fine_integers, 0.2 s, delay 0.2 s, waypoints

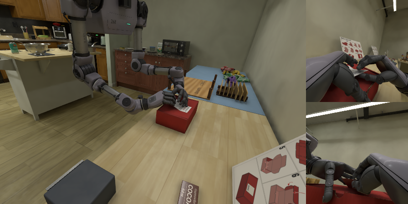R 431 -11 929, 69 67 -29, 46 -10 88, 6, tips 14 35 124, 21 55 125, 5 56 124, -11 53 121, -30 54 110. L 429 6 914, -16 -81 -56, -82 43 -38, 96, tips 17 14 122, 26 -105 125, 5 -106 126, -16 -106 122, -40 -102 103. Base. Camera 640 -673 1241, -40 81 -44, 88 47 7
43113,-1085,92932,13298,19350,17092,624,1442,3457,12380,2116,5539,12527,500,5623,12390,-1134,5337,12063,-2951,5398,10960,42895,552,91402,10177,-21404,10009,9600,1701,1362,12247,2590,-10521,12452,500,-10616,12562,-1610,-10613,12165,-3978,-10226,10295,0,0,0

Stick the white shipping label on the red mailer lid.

43120,-1087,92959,13349,19304,17061,3472,1529,1806,12385,2216,6739,12527,500,6724,12490,-1279,6739,12117,-3230,6757,10920,42914,540,91010,10190,-21319,10059,8972,702,962,12347,2584,-10442,12471,500,-10588,12556,-1635,-10588,12161,-3982,-10345,10193,2,-33,-1
